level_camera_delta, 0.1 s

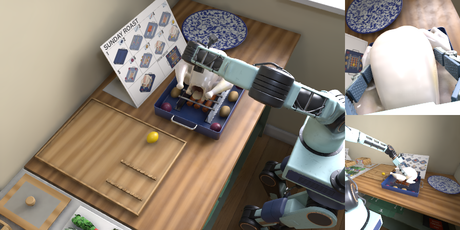R 148 993 1073, 29 73 62, 91 0 -42, 132. Base. Camera 1148, 0 78 63, 100 0 0

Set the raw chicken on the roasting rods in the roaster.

R493497476500504499491 B500500500
